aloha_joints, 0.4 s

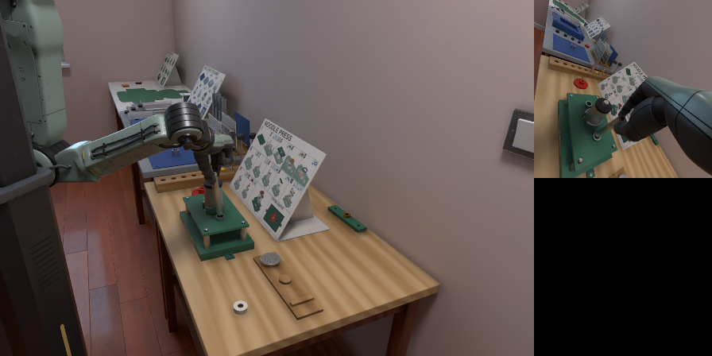R joints 76 -13 128 51 -97 -64, 321 -231 993, 25 1 -97, 97 6 25, 2, tips 20 42 149, 22 72 150, 9 54 76, -13 52 67. Torso joints 765. Base. Camera -500 -677 1397, 86 31 -40, 35 -94 3
[1.323, -0.231, 2.236, 0.889, -1.699, -1.116, 0.02, 0.020, 0.042, 0.149, 0.022, 0.072, 0.150, 0.009, 0.054, 0.076, -0.013, 0.052, 0.067, 0.765, 0.000, 0.000, 0.000]

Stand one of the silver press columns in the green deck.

[1.369, -0.238, 2.197, 0.932, -1.693, -1.169, 0.00, 0.021, 0.053, 0.146, 0.023, 0.061, 0.147, 0.008, 0.054, 0.076, -0.013, 0.052, 0.067, 0.765, 0.000, 0.000, 0.000]
